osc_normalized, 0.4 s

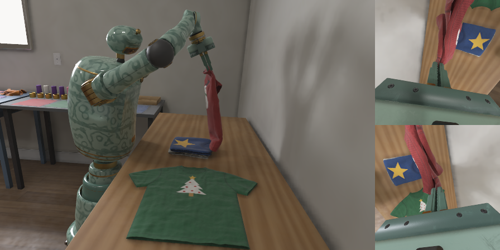R 525 -69 427, 43 6 -90, 90 -1 43, 3. L 519 72 432, 44 -1 -90, -90 0 -44, 3. Base. Camera 498 -1152 501, -5 95 -30, 100 7 5

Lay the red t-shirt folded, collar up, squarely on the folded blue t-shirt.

[-0.118, -0.005, -0.097, 0.003, 0.070, -0.003, 0.98, -0.116, -0.003, -0.099, 0.003, 0.059, -0.003, 0.98, 0.000, 0.000, 0.000]
